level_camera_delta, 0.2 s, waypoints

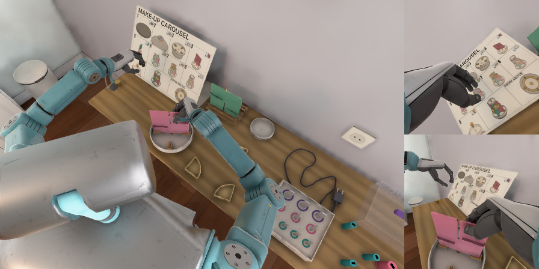R -95 739 489, -60 79 13, 13 -7 99, 0, tips 15 37 124, 24 52 126, 6 53 125. L -260 711 704, 32 87 38, -55 50 -67, 17, tips 15 -31 124, 24 -63 125, 7 -63 125. Base. Camera 923, 1 88 47, 100 -1 0

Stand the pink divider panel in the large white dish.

R500494499500500500499t501509497i499495498m500497499 L500500500500500500499t500500500i500499500m500499500 B500500500
